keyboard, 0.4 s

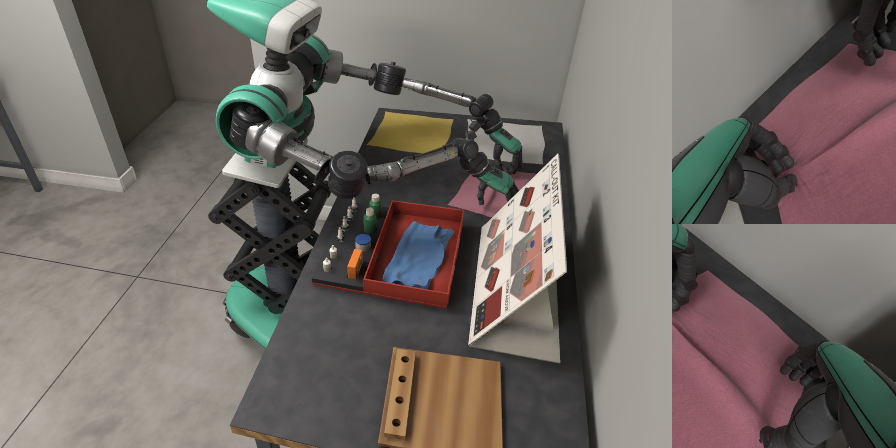R 415 944 1242, 4 100 8, 98 -2 -19, 65, tips 15 7 124, 21 86 125, 4 86 125, -13 87 122, -27 89 109. L 483 959 1419, -2 100 -9, -85 3 53, 7, tips 15 -38 124, 21 -60 125, 4 -60 125, -12 -56 122, -28 -58 109. Base. Camera 975, -3 63 78, 100 5 0

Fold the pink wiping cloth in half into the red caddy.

R> a1 f8 s1
